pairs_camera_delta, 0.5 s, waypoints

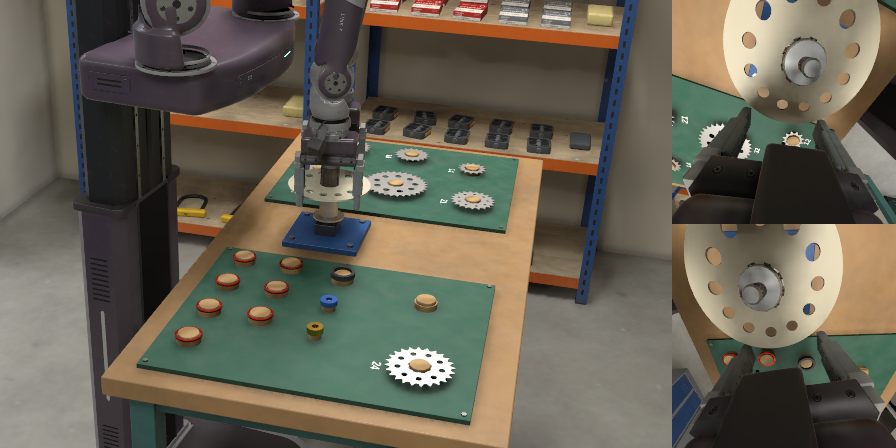R -14 -43 1725, -3 90 43, 100 5 -5, 89. L -6 -112 1869, -3 91 42, -100 -5 4, 90. Base. Camera 793, 4 -91 -42

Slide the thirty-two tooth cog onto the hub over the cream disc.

R: position x=+0 y=+1 z=-2 rotation rx=-0.1 ry=-0.2 rz=+0.4 | L: position x=+0 y=-1 z=+2 rotation rx=-0.3 ry=-0.1 rz=+0.4 | base forward=+0 left=+0 turn_left=+0.0
